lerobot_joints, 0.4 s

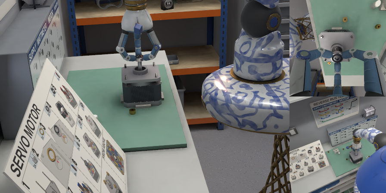R joints -24 7 -25 123 5 51 26, 410 1 139, 1 1 -100, 86 -51 0, 26, tips 0 -22 132, 17 9 132, -18 10 132. Torso joints 536. Base. Camera 451 1180 583, -4 -90 -43, -100 7 -5
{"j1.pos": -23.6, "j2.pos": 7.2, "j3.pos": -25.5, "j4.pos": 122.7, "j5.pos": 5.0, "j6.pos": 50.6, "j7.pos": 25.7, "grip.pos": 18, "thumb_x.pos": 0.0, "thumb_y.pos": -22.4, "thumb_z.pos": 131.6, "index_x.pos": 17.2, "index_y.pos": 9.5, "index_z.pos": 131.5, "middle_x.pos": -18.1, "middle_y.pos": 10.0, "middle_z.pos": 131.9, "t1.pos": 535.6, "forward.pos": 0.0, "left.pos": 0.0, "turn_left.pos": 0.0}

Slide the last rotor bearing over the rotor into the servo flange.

{"j1.pos": -23.4, "j2.pos": 8.0, "j3.pos": -25.4, "j4.pos": 123.3, "j5.pos": 5.6, "j6.pos": 49.2, "j7.pos": 25.2, "grip.pos": 7, "thumb_x.pos": 0.0, "thumb_y.pos": -17.2, "thumb_z.pos": 128.6, "index_x.pos": 9.2, "index_y.pos": 6.4, "index_z.pos": 126.6, "middle_x.pos": -9.9, "middle_y.pos": 5.1, "middle_z.pos": 126.8, "t1.pos": 535.6, "forward.pos": 0.0, "left.pos": 0.0, "turn_left.pos": 0.0}
